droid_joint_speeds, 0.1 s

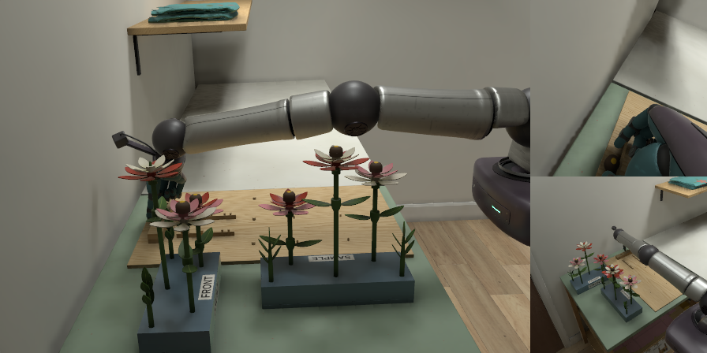R joints -4 84 -40 20 1 63 100, 828 -143 34, 31 0 -95, 0 -100 0, 18, tips 15 23 124, 15 70 125, 6 44 74, -10 40 66, -21 39 60. Torso joints 612. Base. Camera 572 1075 532, 0 -94 -33, -100 1 -4

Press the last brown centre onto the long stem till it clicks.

[-0.01, 0.02, 0.00, 0.03, 0.00, -0.04, 0.03, 0.76, -0.002, -0.012, 0.001, 0.000, 0.000, 0.000, 0.000, 0.000, 0.000, 0.000, 0.000, 0.000, 0.000, 0.000, 0.000, 0.000, 0.000, 0.000, 0.00]
